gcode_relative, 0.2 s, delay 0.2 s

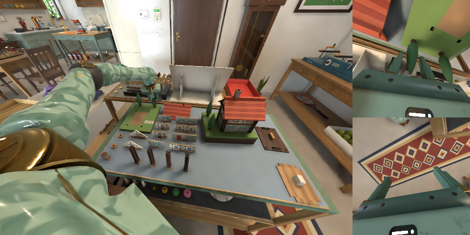R 230 -489 244, 1 -1 -100, 95 33 0, 110. L 567 602 102, 27 22 -94, -64 76 0, 42. Base. Head 39 42. Camera 139 53 541, 57 47 -67, 63 -77 0

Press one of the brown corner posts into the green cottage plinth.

T2 G91 G1 X-14.2 Y-12.1 Z9.2 A0.1 B-0.3 C-9.3 S42.4
